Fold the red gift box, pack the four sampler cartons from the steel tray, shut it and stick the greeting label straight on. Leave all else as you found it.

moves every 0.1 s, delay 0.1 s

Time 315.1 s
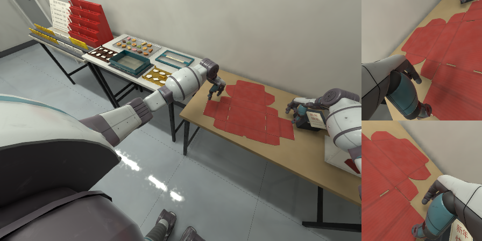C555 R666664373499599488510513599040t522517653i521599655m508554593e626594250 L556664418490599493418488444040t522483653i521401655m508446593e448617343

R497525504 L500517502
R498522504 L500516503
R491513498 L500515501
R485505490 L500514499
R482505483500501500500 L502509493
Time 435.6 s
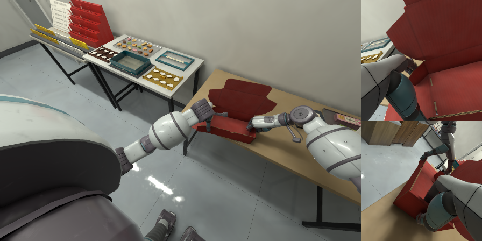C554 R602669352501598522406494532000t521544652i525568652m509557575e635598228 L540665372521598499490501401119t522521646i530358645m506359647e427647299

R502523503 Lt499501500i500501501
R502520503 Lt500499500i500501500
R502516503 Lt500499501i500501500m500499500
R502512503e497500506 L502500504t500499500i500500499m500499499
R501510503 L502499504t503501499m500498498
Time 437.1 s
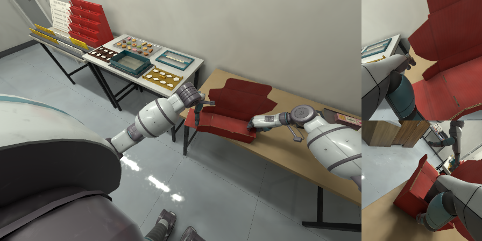C555 R602668352500598521405493532000t521545652i525568652m509557576e635597227 L524654376514599491474495404119t521544631i530340630m506340631e413640307

L484494504499506502500
hold
L501502501
L501502501500500500500
hold
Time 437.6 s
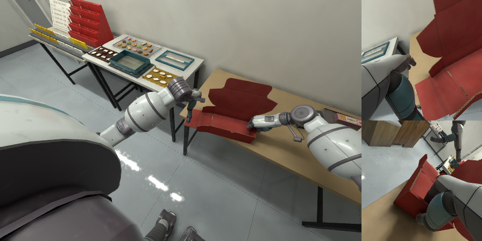C555 R601668352500598521405493532000t521545652i525568652m509557576e635597227 L517651377510599489465494406119t521545630i530340631m506340632e404635310

hold
Li499501500
Lt500496504i497505506m500513505
Lt502488511i495516514m500556507
Lt502479517i493522518m501590484
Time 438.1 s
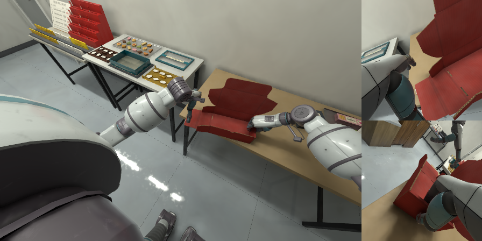C555 R601668352500598521405493532000t521545652i525568652m509557576e635597227 L517651377511599490465494407119t521544631i529341632m506343633e404635310

Lt497474516i494521514m503583463
Lt500482510i497517508m504544461
Lt501490505i499510504
Lt501497502m500503492
Lm501502494
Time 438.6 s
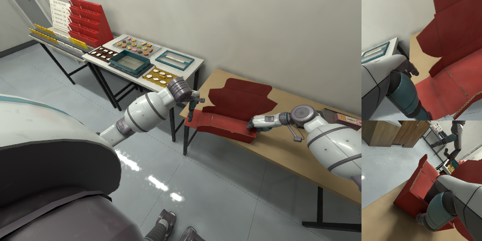C555 R601668352500598521405493532000t521545652i525568652m509557576e635597227 L517651377511599490465494407088t522515652i522370652m508444598e404635310

hold
L503501501500502500500t500498501i500502501m500501497
L508500501501509501500t500494502i500505502
L514499500503516502500t500491502i500509502
L516498500504519502500t500490501i500510501
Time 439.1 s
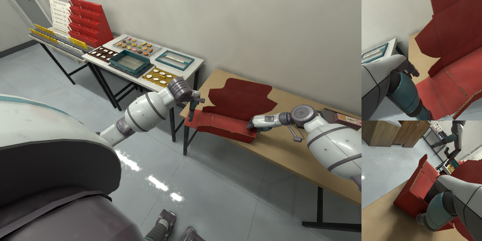C555 R601668352500598521405493532000t521545652i525568652m509557576e635597227 L519651377509599490458495410080t522510653i522374654m508446593e404633313

L516498499504519502500t500490500i500510500
L516497499503519501500t500491499i500509499
L517498499503519501500t499491500i499509500
L517499499503519501500t499491500i499510500
L517500499504519501500t500490500i500506500
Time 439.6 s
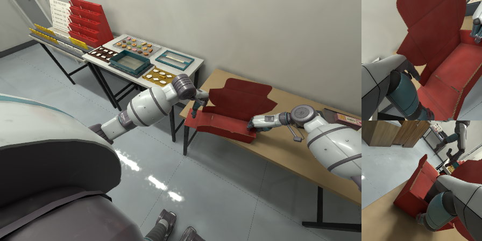C555 R601668352500598521405493532000t521545652i525568652m509557576e635597227 L527650375503600495430499428055t521494654i521391655m508446593e405629320

L518500498504519501500t500491500i500505500
R500510501t502519493i502488495m500499502 L518501498503519501500t500498500i500505500
R500510502497500499500t501504499i501497499m500500501 L518501497503519501500t500498500
R500510504497500498500t500499500i500501500 L519502497503519501500t500500499
R500511505496500498500m500500501 L520505497503519501500t500490499i501510499m500500498
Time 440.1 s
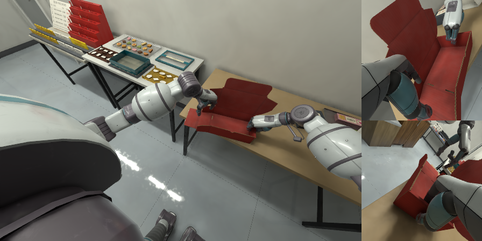C555 R601668352502598519405495532000t521544652i525569652m509557576e635596229 L535649374500600502410501456042t521486654i521400655m508446593e409625327

R500507505495500499500i500501500 L521506497503519500500t500499500i500501500m501500500
R502493504491499503500t500500499i500501500 L521507495503519501500t500500501m500500501
R503475504488500507500t500497500i499505501m500499503 L521507495503519501500t500503500m500500501
R504456504487504509500t500490500i498512502m500499505e503480518 L521507495503519500500i500498500
R509450499488508508500t500487501i497517502m500499507e508477508 L520509494502520500500
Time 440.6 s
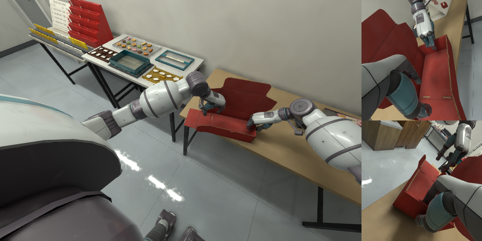C555 R601662353497600507406495533005t521540652i524573653m509556577e634591235 L545652371499600509401500488039t521483653i521402655m509446593e415622332

R526462491491512508500t500487501i497517502m500499508e511482493 L519512493502520500500
R543478485493515508500t500488501i498515501m500498510e513489480 L518517494503519500500
R554487482495517508500t500489500i499513500m500499508e513493474 L517527493502519500500
R555489483496517508500t500489500i500512500m500500506e512494475 L515535495502517500500
R552488489496517508500t500489500i500511500 L510537497501512500500
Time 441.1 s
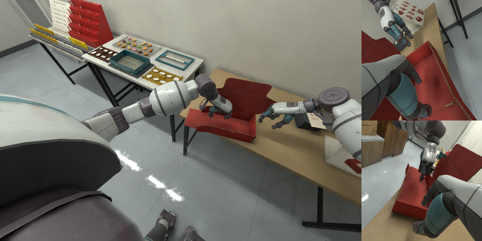C555 R618647347484599497417488555036t521520653i521599655m509554591e640585227 L555661368503599513403500523040t521484653i521401654m509446593e424622335

R544491498496518507500t500489500i500511500 L504538497500507500500
R533496512497518507500t500489500i500511500 L501532499500503500500
R523500525498518506500t500489500i500511500 L499524500
R510505536499518506500t500490500i500509500 L499516500
R496511539502516504500i500504500e492508514
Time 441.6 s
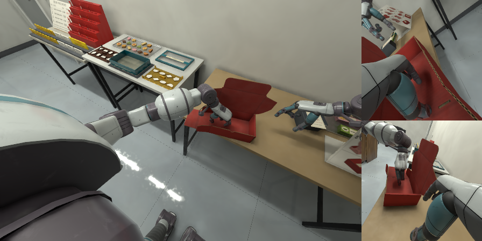C555 R637643352470595499440482578063t521503654i521617655m509555593e640585230 L558673368505599514405501532039t521484653i521402654m509446593e427624334

R477516529508509500500i500499500
R467516512512502497500 Lt501499501
R473513490513497495500 Li501498501
R487508478513494495500 Li501497501
R492506476513491495500
